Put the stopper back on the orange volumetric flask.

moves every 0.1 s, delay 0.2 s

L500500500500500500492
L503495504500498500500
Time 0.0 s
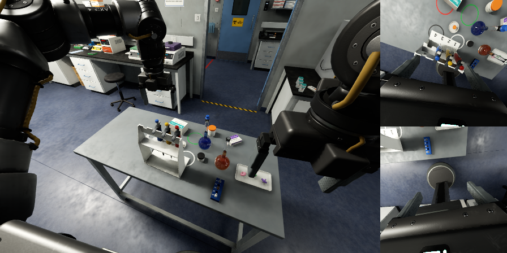C542 R542559281500600500597500478110e606486272 L467580372500600500597500477110e423506330

L509488510500496500488e520489496
L516479518500494500500e539481492
L522471526500492500492e559480490
L524474528500492500500e566489491
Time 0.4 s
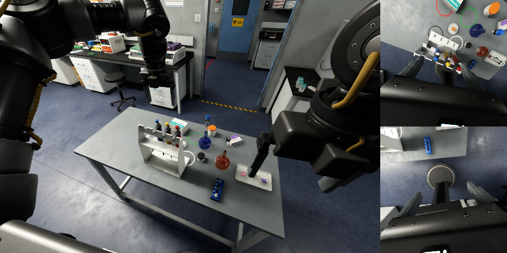C542 R542559281500600500597500478110e606486272 L470575376500600499598500482093e431502329

L522486526501493500500e559503496
L518497524501493501500e554520502
L515510521501492500491e543530508
L512531516500491500500e517528511
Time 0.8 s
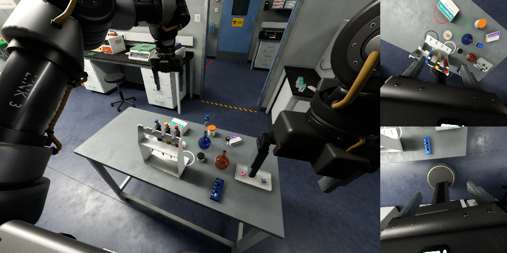C542 R542559281500600500597500478110e605486272 L478568387500600499600500493085e456503327

L507550511500489500492e494526516
L504556506500488500500e483526517
L502556504501488500491
L501555502501488500500
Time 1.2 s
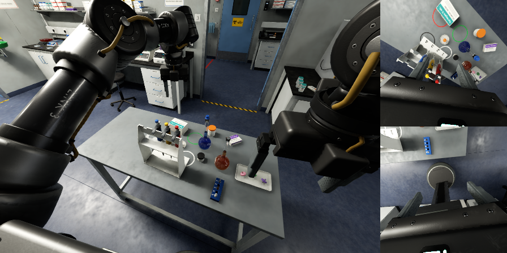C542 R542559281500600500597500478110e605486272 L483585392500600499600500508068e458515332

L501555502500487500492
L501555501500488500500
L501556501500489500492
L501555501501489499500
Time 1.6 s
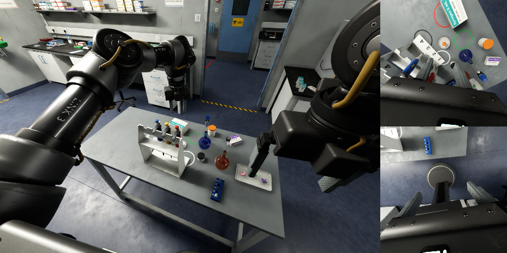C542 R542559281500600500597500478110e606486272 L483608393499600499597501526051e454529339

L500554500501490499500
L500553500500491500500
L500548500500492500500e506542502
L501542500500493500500e506535501
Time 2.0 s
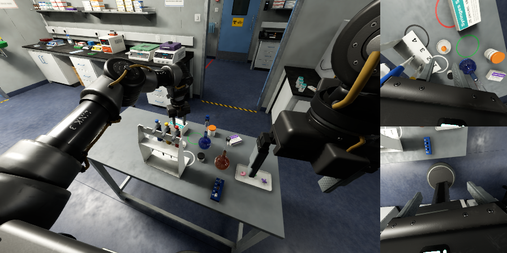C542 R542559281500600500597500478110e606486272 L483631393500600500592500540043e453544341

L500533500501495500497e503527500
L500523500e504520499
L500513500e504515499
L499507499500500500500e502508500
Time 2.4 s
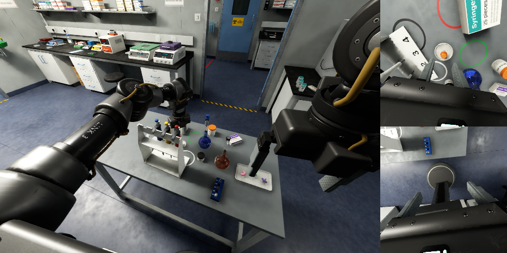C542 R542559281500600500597500478110e605486272 L483645393500600500589500546040e455557341

L500501500
hold
hold
hold
L500508500
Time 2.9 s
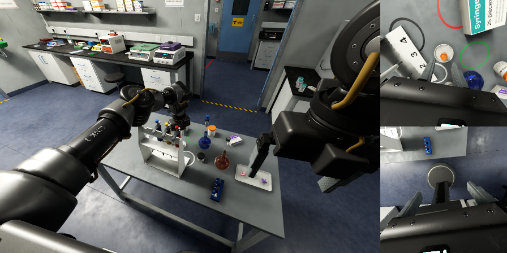C542 R542559281500600500597500478110e605486272 L483647393500600500589500546040e456559341

L500517500500500500495
L501522500
L501520501500500500489
L501516500
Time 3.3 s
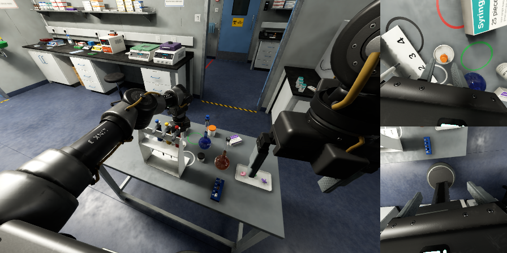C542 R542559281500600500597500478110e606486272 L483652393500600500589500546035e459563340

L500511500
L500506500
hold
hold
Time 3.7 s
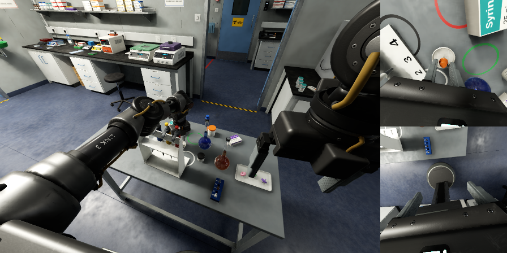C542 R542559281500600500597500478110e606486272 L484658393500600500589500546029e462568339

L500500500500500500471
hold
hold
hold
hold
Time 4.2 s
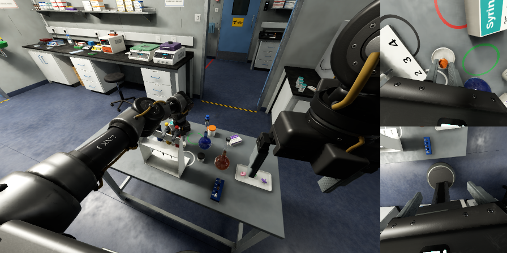C542 R542559281500600500597500478110e605486272 L484658393500600500589500546016e462568339

hold
L500489499
L501476498500501500500
L504460497500504500500
L508450494500507500500
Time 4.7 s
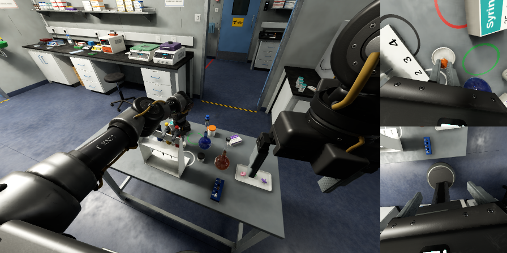C542 R542559281500600500597500478110e605486272 L484655393500600500589500546015e459564340

L514446491500509500500
L519446488499510500500
L523449485499511500500e504460497
L528451483499512500500e509456493
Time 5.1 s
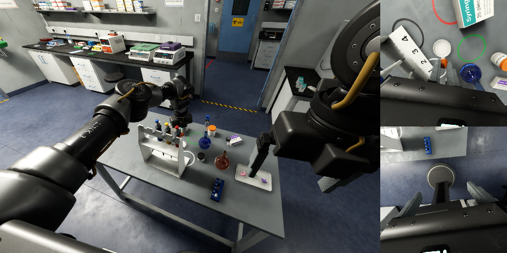C542 R542559281500600500597500478110e606486272 L488635391500600501593500537015e455549342

L530455480500513500500e515458491
L534457478500513500500e519465489
L537461476500513500500e524466486
L540466475499513500500e528471483
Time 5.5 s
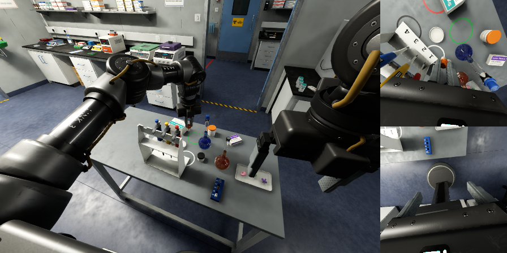C542 R542559281500600500597500478110e606486272 L500615384500600501598500520015e460532338

L542471474499513500500
L544475472500513500500
L545482471500512500500
L545487472500511500500
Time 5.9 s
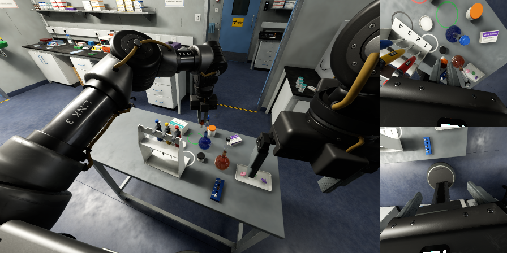C542 R542559281500600500597500478110e605486272 L516601373500600500600500501015e472523331

L540494475500509500500
L533499479500508500500
L524502485
L516502490500502499500
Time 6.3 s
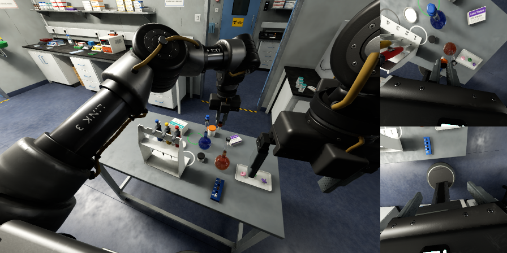C542 R542559281500600500597500478110e605486272 L534597362500600500599500486015e486522323

L508502495500501499500
hold
hold
hold
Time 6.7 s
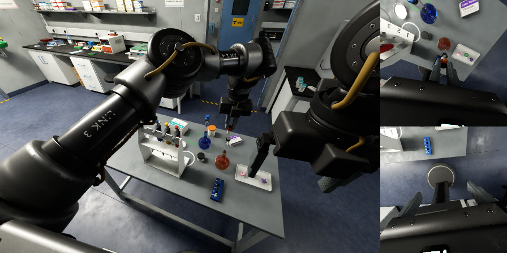C542 R542559281500600500597500478110e605486272 L540598358500600500598500483015e490523321

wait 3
L500501499
L501504498
L501507497
L501508497
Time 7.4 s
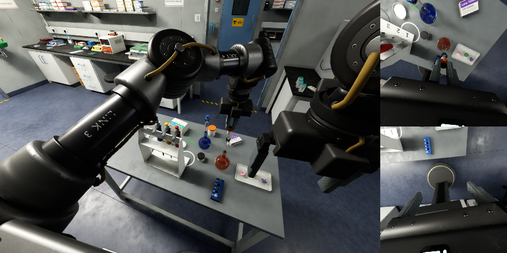C542 R542559281500600500597500478110e606486272 L540598358500600500598500483015e489523321

L501508498
L501507499
L500507499
L500507500
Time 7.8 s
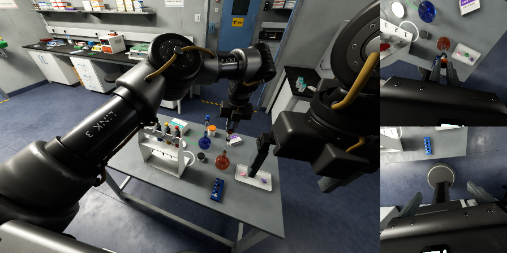C542 R542559281500600500597500478110e606486272 L541602357500600500598500483015e489525322

L500507500
L500507500
L500507500
L500507500
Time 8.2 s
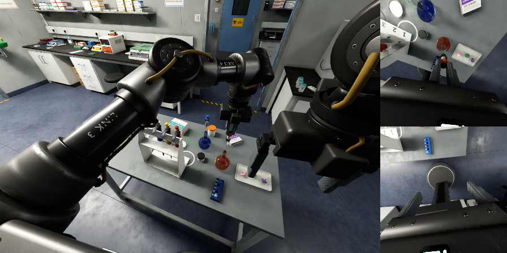C542 R542559281500600500597500478110e605486272 L541605357500600500598500483015e489527323

L499507500
L499507500
L500506500
L500505500
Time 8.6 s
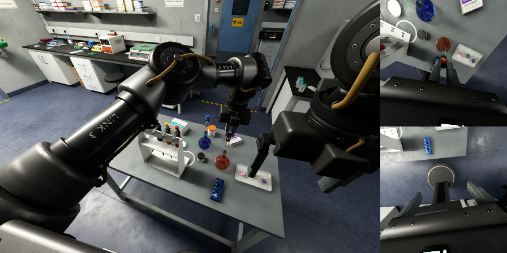C542 R542559281500600500597500478110e605486272 L541608357501600500598499483015e488529324

L500505500
L499506500
hold
hold
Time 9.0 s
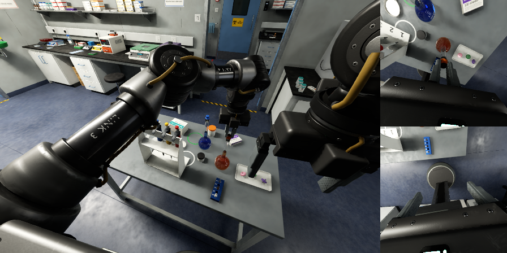C542 R542559281500600500597500478110e606486272 L541609358501600500598499483015e488530325

hold
hold
L500505500
hold
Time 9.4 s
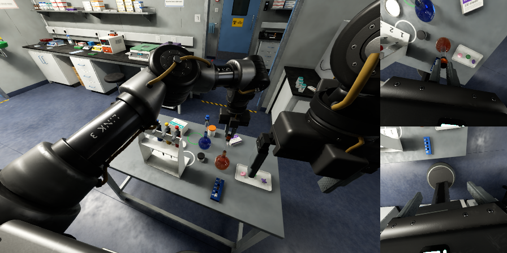C542 R542559281500600500597500478110e606487272 L541609358501600500598499483015e488530325

hold
hold
L500500501500500500517
hold
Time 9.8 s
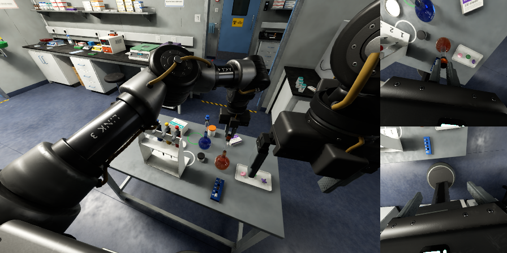C542 R542559281500600500597500478110e606486272 L541609358501600500598499483015e488530325

hold
hold
L500497499
L500492498500500501500
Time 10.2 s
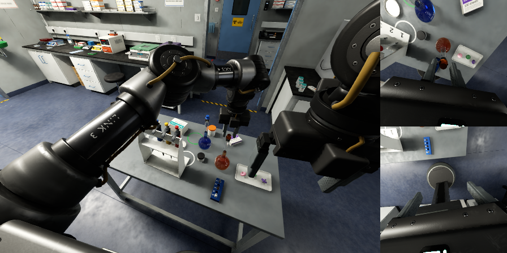C542 R542559281500600500597500478110e605486272 L541609357501600500598499483032e488530324

L499482498
L497472496e496476494
L493465493e488469496
L488464488e481465497
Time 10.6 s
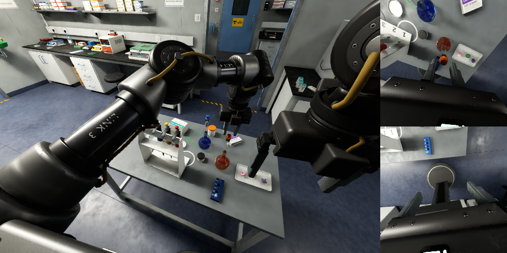C542 R542559281500600500597500478110e605486272 L540602357500600500598500483032e488525323

L486470486e479470499
L487479488e481478500
L492489492
L497496496
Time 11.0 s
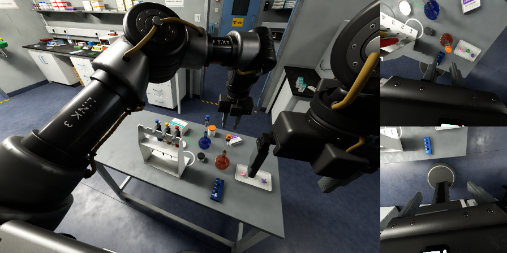C542 R542559281500600500597500478110e606486272 L536590352500600501598500483032e481513322

hold
hold
hold
hold
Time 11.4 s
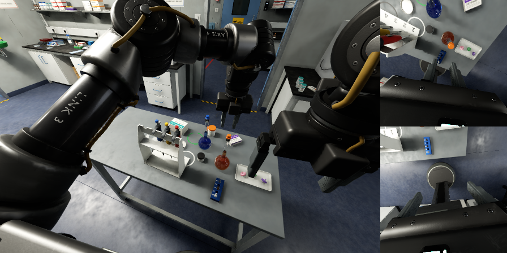C542 R542559281500600500597500478110e605486272 L535589351500600500598500483032e479511322

hold
hold
hold
hold
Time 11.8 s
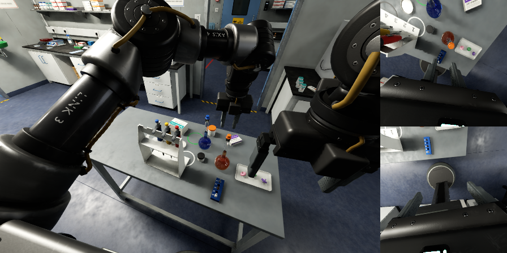C542 R542559281500600500597500478110e606486272 L535589351500600500598500483032e479511322

hold
hold
hold
hold
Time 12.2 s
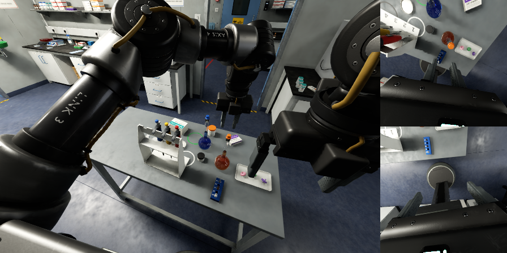C542 R542559281500600500597500478110e605486272 L535589351500600500598500483032e479511322

done
